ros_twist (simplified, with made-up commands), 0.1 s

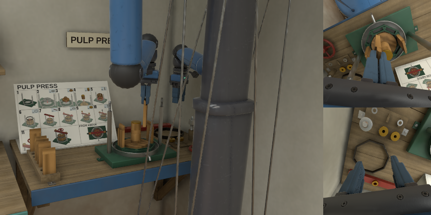R 485 -274 940, 0 0 -100, -47 88 0, 54. L 334 -5 986, 0 1 -100, 58 81 1, 7. Base. Camera -804 650 1270, 82 -53 -23, -53 -85 5

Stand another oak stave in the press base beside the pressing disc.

right_twist: {linear: {x: 0.000, y: 0.000, z: 0.000}, angular: {x: 0.00, y: 0.00, z: 0.00}}
right_gripper: {position: 0.054}
left_twist: {linear: {x: 0.021, y: -0.092, z: 0.021}, angular: {x: 0.03, y: -0.01, z: -0.55}}
left_gripper: {position: 0.000}
cmd_vel: {linear: {x: 0.000, y: 0.000}, angular: {z: 0.00}}
